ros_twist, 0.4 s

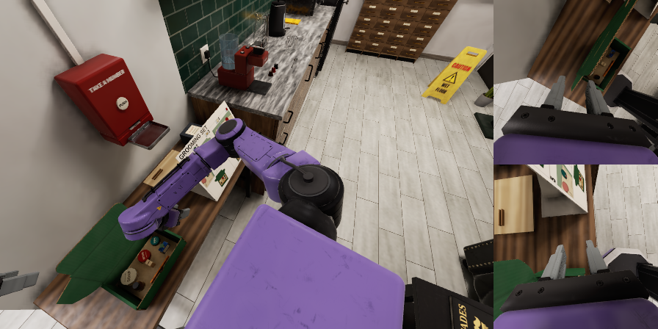R 444 -181 187, 11 -52 -84, -97 -23 1, 40. L 563 161 337, 17 -31 -94, -88 -48 0, 40. Base. Head -59 53. Camera 89 -63 840, 31 -52 -80, -86 -51 0

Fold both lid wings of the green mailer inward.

right_twist: {linear: {x: 0.047, y: 0.009, z: 0.019}, angular: {x: -0.01, y: 0.08, z: 0.72}}
right_gripper: {position: 0.040}
left_twist: {linear: {x: -0.039, y: 0.056, z: -0.129}, angular: {x: 0.08, y: 0.03, z: -0.57}}
left_gripper: {position: 0.040}
cmd_vel: {linear: {x: 0.000, y: 0.000}, angular: {z: 0.000}}
head: {pan: 0.00, tilt: 0.00}
